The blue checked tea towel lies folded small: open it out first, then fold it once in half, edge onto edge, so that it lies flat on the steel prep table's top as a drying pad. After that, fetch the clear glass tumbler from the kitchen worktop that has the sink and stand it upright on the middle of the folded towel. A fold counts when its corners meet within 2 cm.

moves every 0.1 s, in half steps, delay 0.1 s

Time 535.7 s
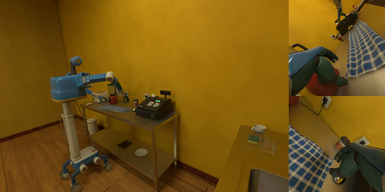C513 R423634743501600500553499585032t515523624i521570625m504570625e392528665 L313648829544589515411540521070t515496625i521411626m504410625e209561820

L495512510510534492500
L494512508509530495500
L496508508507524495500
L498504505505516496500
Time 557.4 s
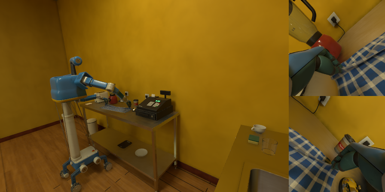C513 R432656756511598517552480583000t514538626i521550625m506548626e389562668 L325656823511598517448521417000t513460625i521451625m506449626e225616771

R501504502 L499504504
hold
L497498499
R496496499
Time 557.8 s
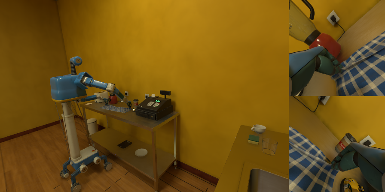C513 R433658757511598517552480583000t514538626i521550625m506548626e388564669 L325658824511598517448521417000t513460625i521451625m506449626e226616772

hold
hold
R498494501498500501500 L499494503497500503500
R498490501495500504500 L498490505493500505500
R501484502487500506500 L499484511487500506500
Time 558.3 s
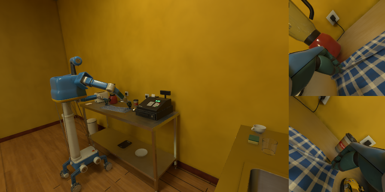C513 R433657757510598516552481583000t514538626i521550625m506548626e389564670 L326657824510598516448519417000t513460625i522451625m506449626e226616772

R503478503484500510500 L499482515484500510500
R503478503486502509500 L500480517486500509500
R504482501489502506500 L501484515490500508500
R500486500 L500488506
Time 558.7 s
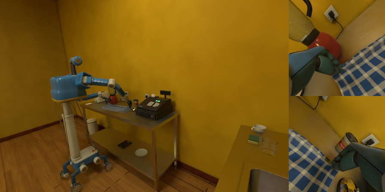C513 R434654757504600507553492584000t514538626i521550625m506548626e391551680 L326654827504600506447507416000t513460625i522450625m506449626e230614777

L501492502500500500500
R495496498501500497500 L499496498503500497500
R496496499503500497500 L499496496
R494500500504500499500 L499500496504500499500
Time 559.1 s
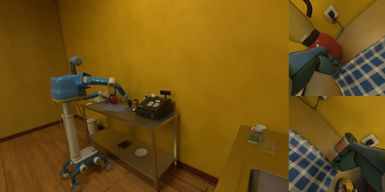C513 R434653758504600506553493584000t514538626i521550625m506548626e391548683 L326653827504600506447507416000t513460625i522450625m506449626e231613778

R494502500506500498500 L499502498505500496500
R492506501507500495500 L497508499507500495500
R495508498508500493500 L497508497509500495500
R496506495509500495500 L496508495507500495500
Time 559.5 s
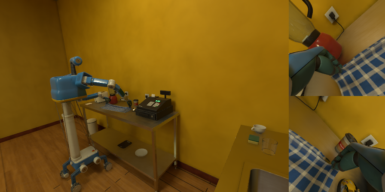C513 R434655758507599510553488584000t514538626i521550625m506548626e391553678 L327655827506599510447512416000t513460625i522450625m506449626e230614777

R498504494505500496500 L496504495505500496500
L497500499
hold
hold
